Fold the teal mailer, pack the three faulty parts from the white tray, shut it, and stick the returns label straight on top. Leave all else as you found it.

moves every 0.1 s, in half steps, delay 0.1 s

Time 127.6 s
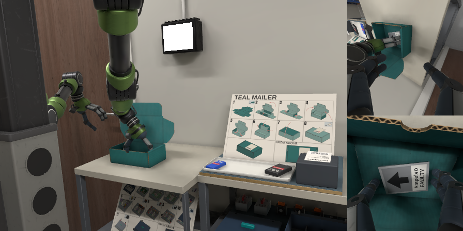C509 R457599583500600500405500531112t500435646i512564647m488564647e458514509 L408561602564576490436560548079t500549645i512453647m488452647e378540519

R499402489511482497500
R506392481516476495500
R529410463514478496500
R558440446509484497500
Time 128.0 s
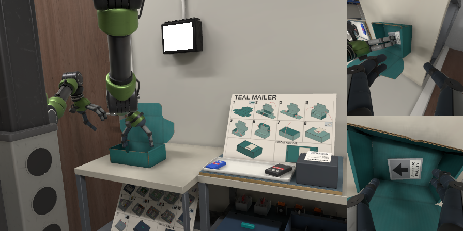C509 R457583582501600508402500520112t500435646i512564647m488564647e459523498 L408561602564576490436560548079t500549645i512453647m488452647e378540519

R584470431
R601486424501494498500
R606496422
R607498420
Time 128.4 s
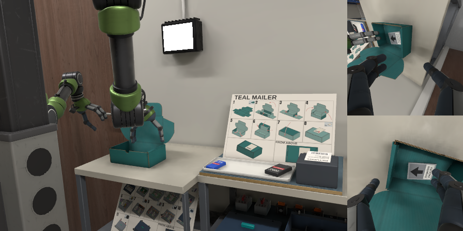C509 R472577570501599511401500514112t500435646i512564647m488564647e466533484 L409561602564576490436560548079t500549645i512453647m488452647e378540519

R608498422
R610496425500502500500t500503500i500497500m500497500
R612496430497510501500m500498500
R615498435497520501500t500502500
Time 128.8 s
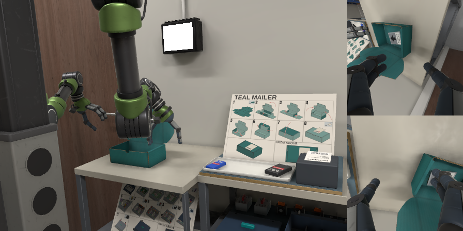C509 R492577557501599511401499515109t500436646i512563647m488562647e472539470 L408561602564576490436560548079t500549645i512453647m488452647e378540519

R616498438496524501500i500500499m500501500
R618500438496526501500t500504500i500497500m500497500
R617498440496526501500t500502500m500498500
R617498440497528501500t500503499i500494500m500497499
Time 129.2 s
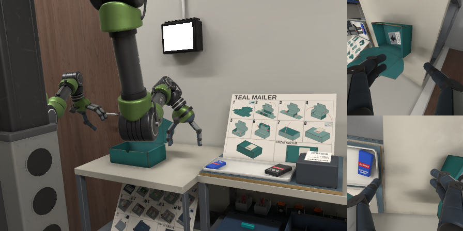C509 R513577545501600508404498529104t500439646i512560646m488561647e477540464 L409561602564576490436560548079t500549645i512453647m488452647e378540519

R617498440496526499500t500503499i500495500m500497499
R617498440496526499500t500504500i500495500m500496500
R617498440496526501500t500505500i500495500m500495500
R617496440497526501500t500506500i500495500m500495500
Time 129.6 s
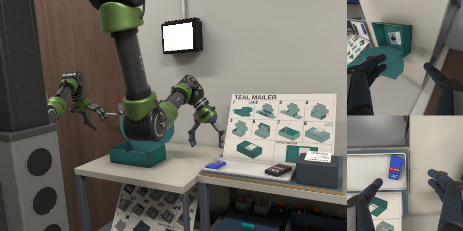C509 R534576535501600506410498544095t500443645i512555646m488557647e482540463 L409561602564576490436560548079t500549645i512453647m488452647e378540519

R617496440497526501500i500495500m500495500
R617498440496526501500t500505500i500495500m500495500
R617496442496528499500t500505500i500496500m500495500
R617498440496528499500t500506500i500495500m500495500
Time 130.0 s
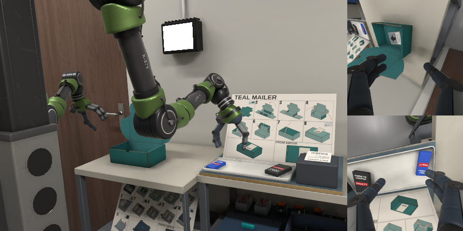C509 R556576524500600504419498559083t500449645i512549646m488551647e489538465 L409561602564576490436560548079t500549645i512453647m488452647e378540519

R617496440496526501500t500505500i500496500m500495500
R617496440496526501500t500505500i500495500m500495500
R617496442496526501500t500504500i500496500m500495500
R610498444498524499500i500498500m500498500
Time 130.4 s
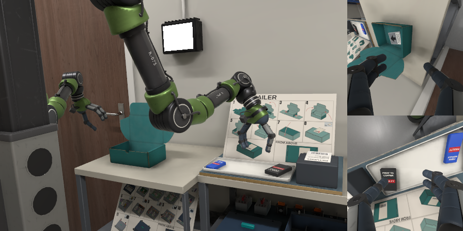C509 R577576514500600501430499571072t500455645i512544646m488545646e500535468 L409561602564576490436560548079t500549645i512453647m488452647e378540519

R575496460498516499500t500508500i500494500m500494500
R534498480t500503500i500498500m500498500
Rt500499500i500499500
Ri500502500
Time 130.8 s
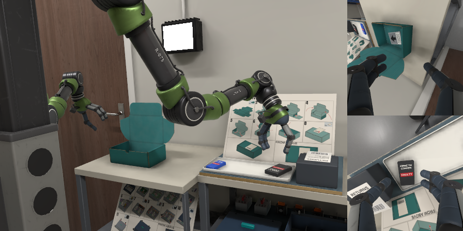C509 R590576508499600500437499578063t500461645i512540646m488541647e510530470 L409561602564577490435560548079t500549645i512453647m488452647e378540519

hold
Ri500501500
R499498497
R503520505
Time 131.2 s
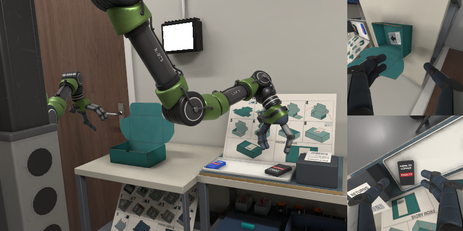C509 R590576508500600500437500578067t500457645i512541646m488541646e510531470 L409561602564577490436560548079t500549645i512453647m488452647e378540519

R508560515
R508586520
R506586515
R502568507
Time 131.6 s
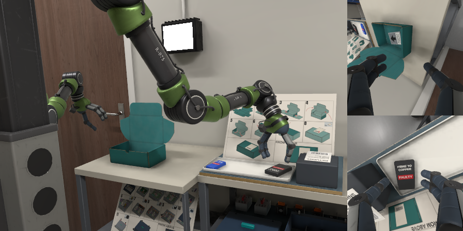C509 R591586510500600500437500578067t500457645i512541646m488541646e511529471 L409561602564577490435560548079t500549645i512453647m488452647e378540519

R499550502
R498532499
hold
R498504499
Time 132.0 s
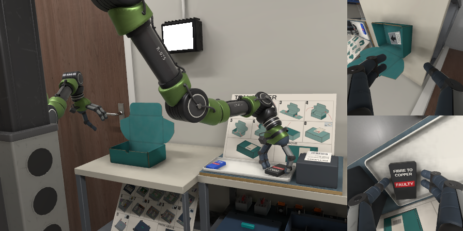C509 R591596511500600500437500578067t500457645i512541646m488541646e512529472 L409561602564577490435560548079t500549645i512453647m488452647e378540519

hold
Rt500502500i500499500m500499500
Rt500506500i500495500m500495500
R499498497t500502500i500499500m500499500
Rt500506500i500495500m500495500
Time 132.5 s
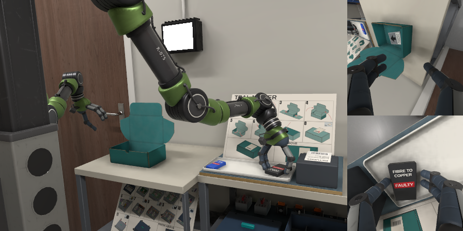C509 R591596511500600500437500578062t500460645i512539646m488539647e512529473 L409561602564577490435560548079t500549645i512453647m488452647e378540519

Rt500501500i500498500m500498500
Rt500505500i500496500m500496500
Rt500509498i500493499m500493499
R501498498t500514498i500490499m500490499
Rt500513497i500489498m500489498
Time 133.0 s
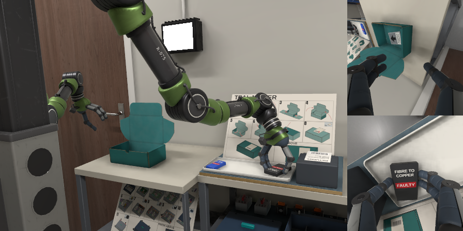C509 R591596511500600500437500578051t500466645i512535646m488534646e512529472 L409561602564577490435560548079t500549645i512453647m488452647e378540519

Rt500512498i500489499
Rt500510498i500490499m500490499
Rt500512498i500489499m500489499
Ri500489498
R499498497m500489498
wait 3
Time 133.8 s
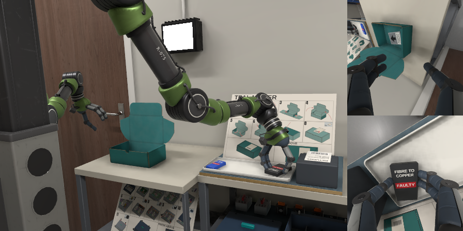C509 R592596511500600500437500578049t500467645i512533646m488533647e512528472 L409561602564577490435560548079t500549645i512453647m488452647e378540519

R498472499
R491448501
R466434514501494498500
R432436526503488499500
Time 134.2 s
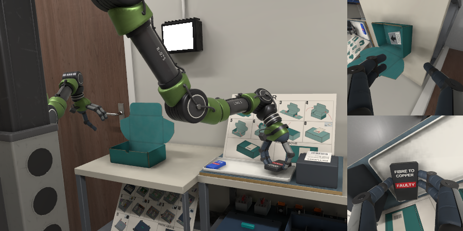C509 R591590511500600500437500577049t500467645i512533646m488533647e512529472 L409561602564577490435560548079t500549645i512453647m488452647e378540519

R405440538503482499500
R392444544503480499500
R385458546502480501500
R382472549502480501500
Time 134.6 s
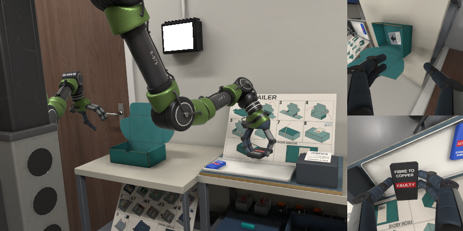C509 R575580518501600502429500570049t500467645i512533646m488533647e501534470 L409561602564577490435560548079t500549645i512453647m488452647e378540519

R380484550502480501500
R378492550503480499500
R378496550503480499500
R377498552504480499500
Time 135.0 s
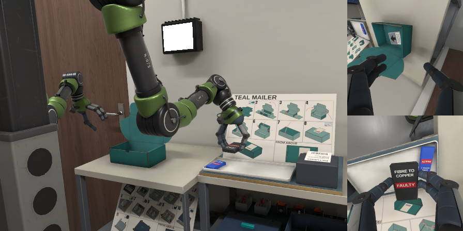C509 R553577528502600503421500561049t500467645i512533646m488533647e491537467 L409561602564577490435560548079t500549645i512453647m488452647e378540519

R377498552504480499500
R377498552504480499500
R377498552502480501500
R377498552502480501500
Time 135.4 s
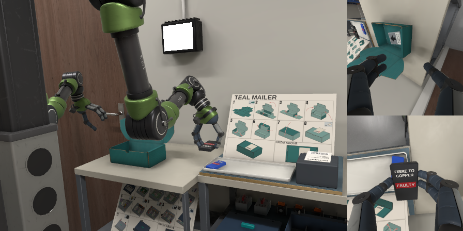C509 R531577537503600505413500550049t500467645i512533646m488533647e483539465 L409561602564577490436560548079t500549645i512453647m488452647e378540519

R378498550502480501500
R378498550504480499500
R378496550504480499500
R379496552504480499500
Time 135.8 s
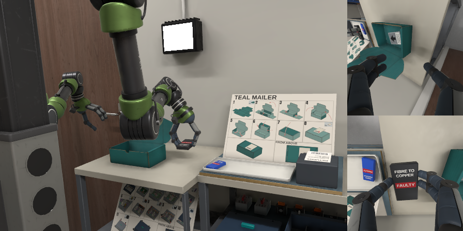C509 R508577547503600507408500539049t500467645i512533646m488533647e477539466 L409561602564577490436560548079t500549645i512453647m488452647e378540519

R382498555504482499500
R383500560504482501500
R385500565504484501500
R388500570504488501500
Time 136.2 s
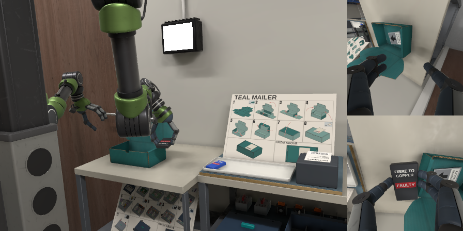C509 R487577558503600509404500528049t500467645i512533646m488533647e472538471 L409561602564577490436560548079t500549645i512453647m488452647e378540519

R391500573502490501500
R391502573502492501500
R391500573500492500500
R397500567
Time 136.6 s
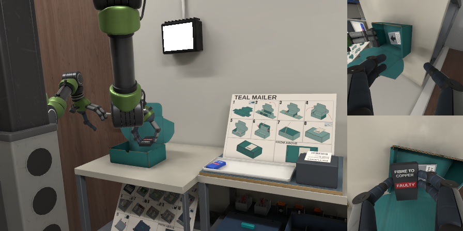C509 R467578572502599510402500522049t500467645i512533646m488533647e465533484 L408561602564577490435560548079t500549645i512453647m488452647e378540519

R430498546502496501500
hold
R493498502
hold
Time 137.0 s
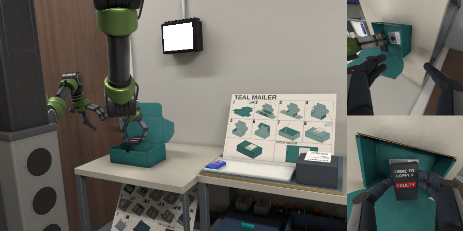C509 R455578580503599510402500520049t500467645i512533646m488533647e459526493 L408561602564576490436560548079t500549645i512453647m488452647e378540519

hold
hold
hold
R502524501495506503500
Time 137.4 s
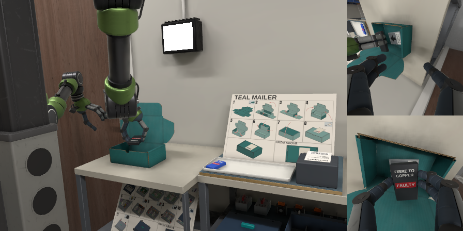C509 R455578579502599511402500520049t500467645i512533646m488533647e459527493 L409561602564576490436560548079t500549645i512453647m488452647e378540519

R504552501491512503500
R504570501486516504500
R504570501486516504500
R502558501491512503500
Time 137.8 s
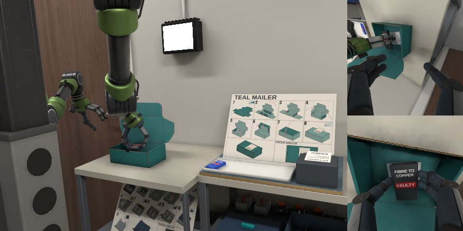C509 R455587580501600504404500526049t500467645i512533646m488533647e459524497 L408561602564576490436560548079t500549645i512453647m488452647e378540519

R503544499495508503500
R501532498497504501500
R501524498t500510499i500492499m500492499
Rt500503500i500497500m500497500
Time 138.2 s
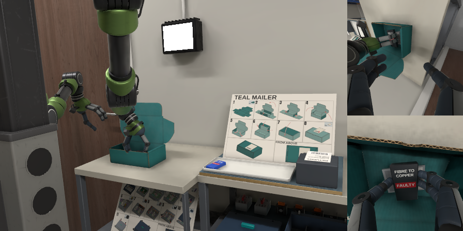C509 R455596580500600500405500531049t500467645i512533646m488533647e458519503 L408561602564576490436560548079t500549645i512453647m488452647e378540519

R501504496t500499500i500501500m500501500
Rt500498500i500502500m500502500
Rt500497500i500503500m500503500
Rt500496500i500504500m500504500
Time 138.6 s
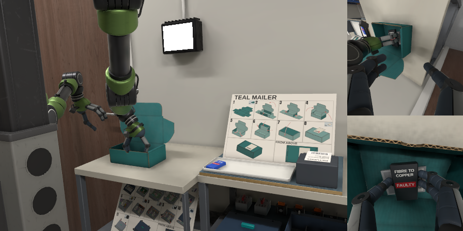C509 R455597580500600500405500531053t500465645i512535647m488535647e458518504 L408561602564576490436560548079t500549645i512453647m488452647e378540519

Rt500494500i500506500m500506500
hold
Ri500503500
Rt500498500
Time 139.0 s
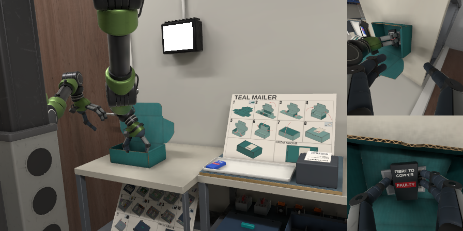C509 R455597580500600500405500531064t500459645i512541647m488540647e458518504 L408561602564576490436560548079t500549645i512453647m488452647e378540519

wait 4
R501494498
R499466496503496499500
R500432494507490498500
R503406486514480496500
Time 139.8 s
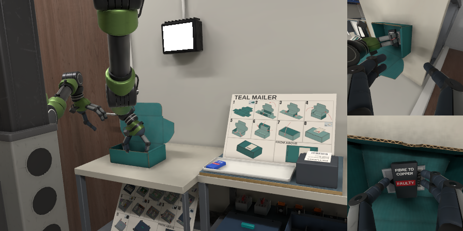C509 R455594580500600501405500530066t500458645i512541647m488541647e458519503 L408561602564576490436560548079t500549645i512453647m488452647e378540519

R512402477518472496500
R541424459514476496500
R573454445507486498500
R600480434503494499500
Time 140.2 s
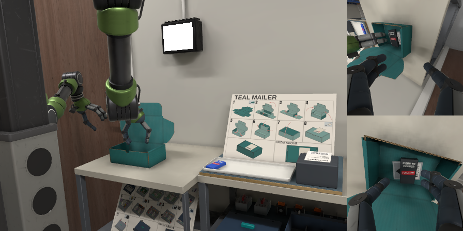C509 R459578576501599510401500516066t500458645i512541647m488541647e461528491 L408561602564576490436560548079t500549645i512453647m488452647e378540519

R612492430500496500500
R615496427
R613496426
R611498426498506499500
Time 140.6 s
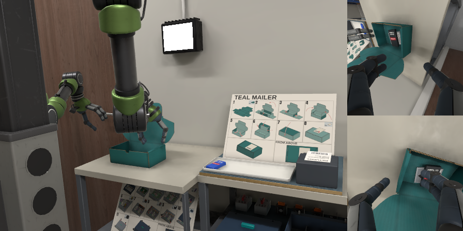C509 R479577564501599510401499514066t500458645i512541647m488541647e469536477 L409561602564576490436560548079t500549645i512453647m488452647e378540519

R611498428498514499500
R610498429496528501500t500504500i500497500m500497500
R610496431493538502500t500502500i500498500m500498500
R607496433495542503500t500505500i500496500m500496500
